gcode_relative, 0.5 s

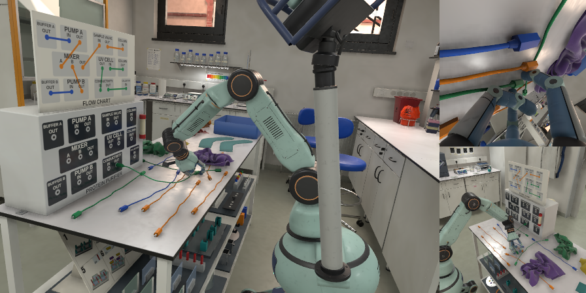R 435 -198 6, -14 -67 -73, -14 -72 68, 36, tips 0 28 102, 22 12 147, -22 12 147. Base. Camera 10 928 455, 27 -93 -25, -95 -29 8

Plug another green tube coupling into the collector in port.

G91 G1 X0.0 Y0.0 Z0.0 A0.0 B0.0 C0.0 S4.7
M100 (index) -22.9 -13.5 -17.3
M100 (middle) 22.3 -12.6 -17.9
